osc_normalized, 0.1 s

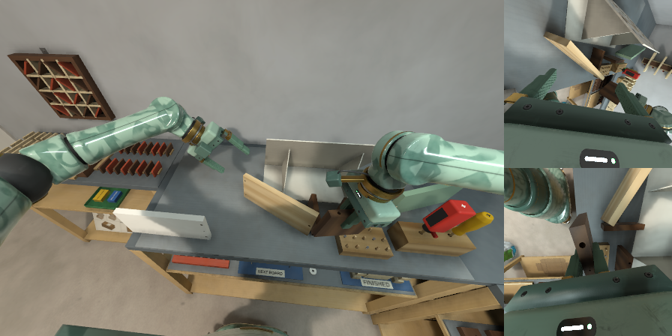R 365 -199 225, 1 10 -99, 98 18 3, 18. L 526 99 246, 2 -72 -70, 0 -70 72, 110. Base. Head 5 46. Camera 130 7 625, 70 6 -72, 8 -100 0

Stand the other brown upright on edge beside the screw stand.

[-0.029, -0.048, -0.110, -0.044, -0.001, -0.070, 1.00, 0.000, 0.000, 0.000, 0.000, 0.000, 0.000, -1.00, 0.000, 0.000, 0.000, 0.000, 0.000]
